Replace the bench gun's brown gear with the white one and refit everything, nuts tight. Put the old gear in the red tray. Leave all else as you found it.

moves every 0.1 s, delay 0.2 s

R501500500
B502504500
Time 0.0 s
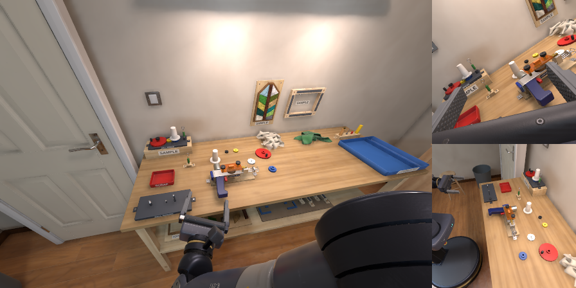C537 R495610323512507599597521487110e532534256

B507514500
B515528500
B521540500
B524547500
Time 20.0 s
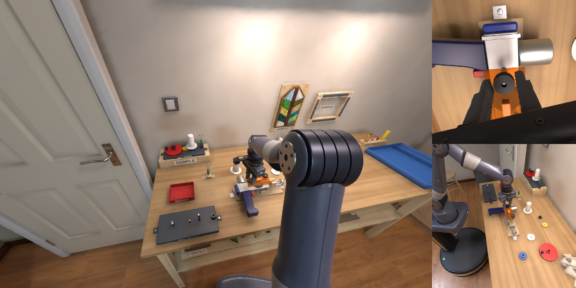C537 R544650369500600500483500599032e542546297

R500499499500559500500
R500500499500559500500
R501499499500559500500
R501499499500554501469
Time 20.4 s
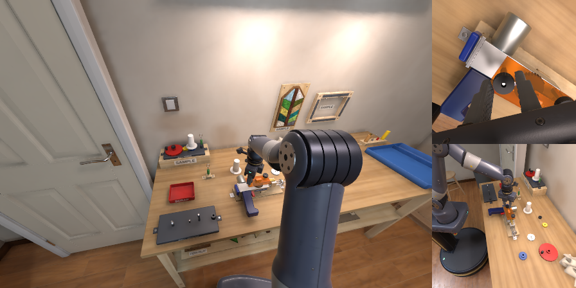C537 R544650369500600500567500575032e542546297

R500500499500534501500
R500500499500512500500
R501500500
hold
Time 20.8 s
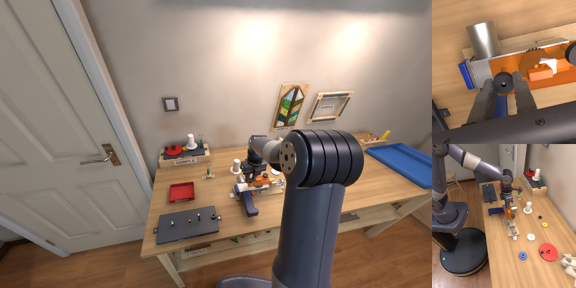C537 R544650369500600500598500520024e542546297

hold
R501500500500475500500
R501500500500450499500
R500500500501442499500
R500500500501440500500
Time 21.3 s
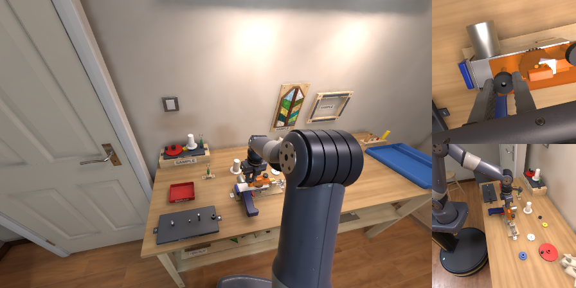C537 R544650369500600500590500544024e543546297

R500500500501441500500
R500500500501441500500
R500500499501440500500
R500500499501441500500
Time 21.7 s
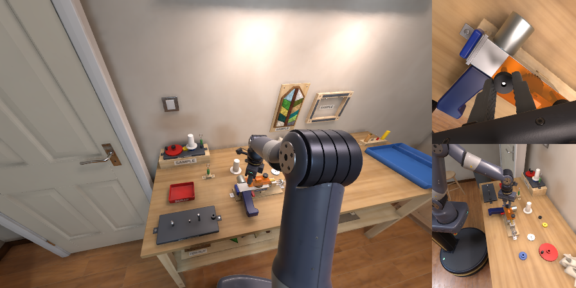C537 R544650369500600499521501598024e542546298

R500500499501441500500
R500500499501441500500
R500500499501441501500
R500500499501441501500
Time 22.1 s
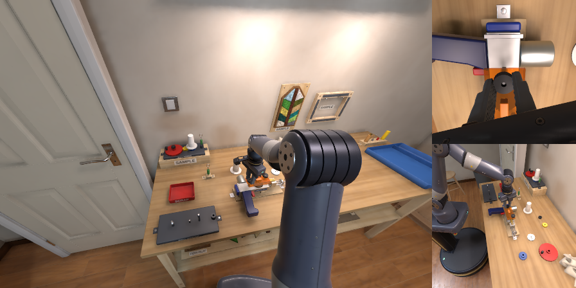C537 R544650369500600499437501578024e542547298

R500499499501441501500
R501499499501441501500
R501499499501441501500
R501499499501441500500
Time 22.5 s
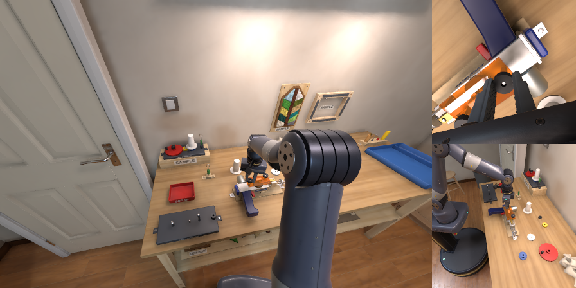C537 R544650369500600499400500499024e542546298

R501499499500441500500
R501499499500440500500
R501499499501441500500
R501499499501441500500
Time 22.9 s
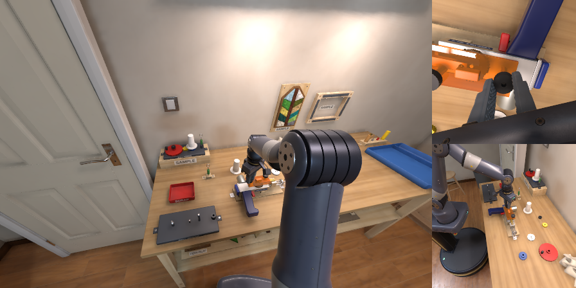C537 R544650369500600499430500428024e542546298

R501499499501441500500
R501499499501440500500
R501499499501441500500
R501499499501440500500
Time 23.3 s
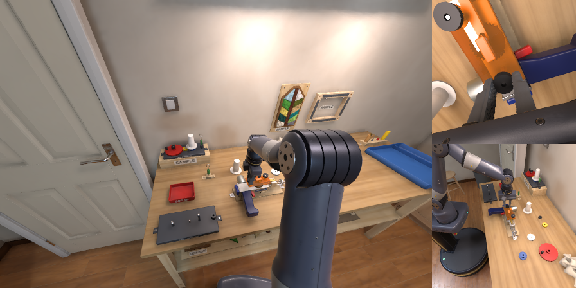C537 R544650369501600499523499403024e542546297

R501499500501441500500
R501499500501445500500
R501499500501467500500
R501499500501489501500
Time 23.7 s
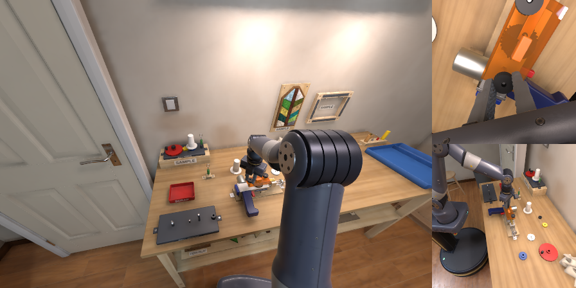C537 R544650368501600500591499458024e542546297

hold
hold
R501499500500525500510
R501499500500550500507
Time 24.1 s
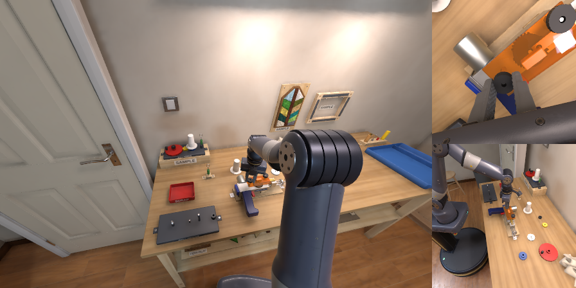C537 R544650369501600500597499476024e542546297

R501499500501559501500
R500500499500559501500
R500500498500559500500
R500500499500559500500
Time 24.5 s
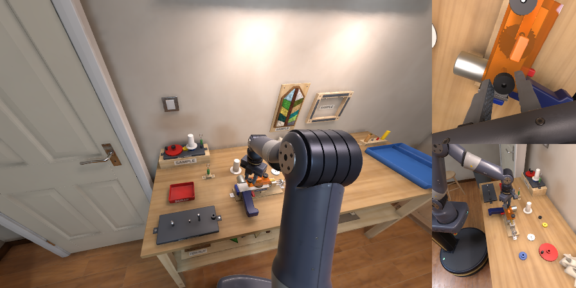C537 R544650369500600500558500419031e542546297

R500499499500559500500
R501499499499559501500
R501500499499559501500
R501500499500560500500
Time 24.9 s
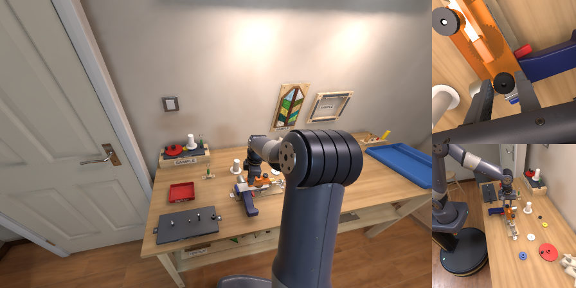C537 R544650369501600500473500404031e542546297

R500499500500559500500
R500499499500559500500
R500500499500560500500
R500499499500559500500
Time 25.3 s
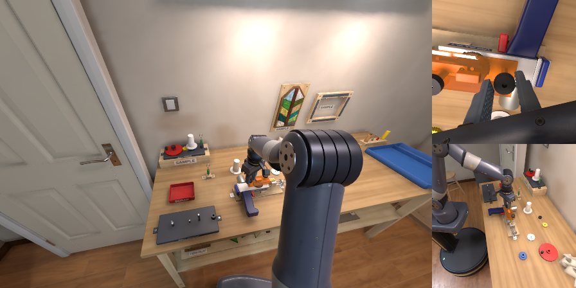C537 R544650369500600500408500461031e542546297

R500499499500558501500
R501499500500559501500
R501500499499560501500
R500500499499559500500
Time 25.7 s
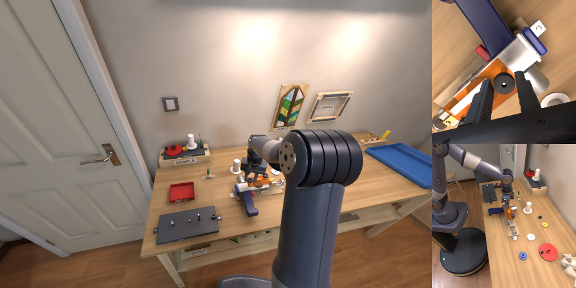C537 R544650369500600500412500548031e543546297

R500499499500559500500
R501499500500558500500
R501499499500559500500
R500500499500559500500
